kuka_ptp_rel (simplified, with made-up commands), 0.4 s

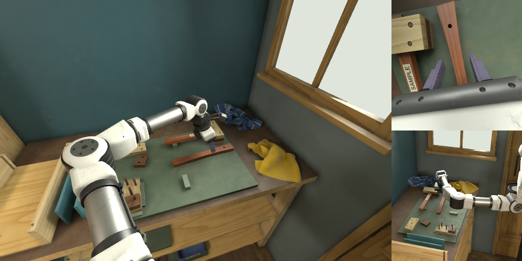R joints -25 95 92 90 78 71 23, 772 -259 79, 2 -30 -95, -100 -7 0, 51. Torso joints 630. Base. Camera 252 -26 595, 76 -24 -61, -30 -95 0

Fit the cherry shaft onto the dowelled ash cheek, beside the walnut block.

PTP_REL {A1 2.07, A2 -2.40, A3 2.47, A4 -1.33, A5 2.37, A6 -2.51, A7 -0.45}
